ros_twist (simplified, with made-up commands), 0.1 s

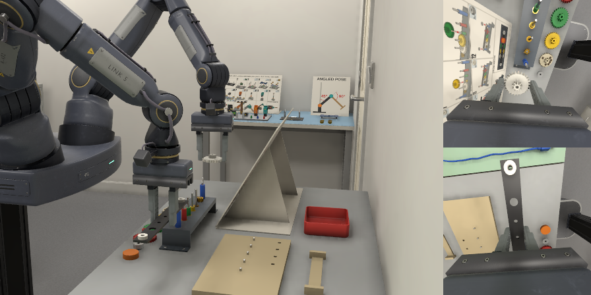R 449 -272 901, 0 0 -100, -100 0 0, 27. L 444 141 939, 0 1 -100, -100 -10 0, 56. Base. Camera 790 -1205 1257, -23 95 -21, 97 23 1

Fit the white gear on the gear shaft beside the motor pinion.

right_twist: {linear: {x: 0.001, y: -0.003, z: -0.001}, angular: {x: 0.00, y: 0.00, z: 0.00}}
right_gripper: {position: 0.000}
left_twist: {linear: {x: -0.032, y: -0.209, z: -0.094}, angular: {x: -0.09, y: -0.01, z: -0.07}}
left_gripper: {position: 0.047}
cmd_vel: {linear: {x: 0.000, y: 0.000}, angular: {z: 0.00}}
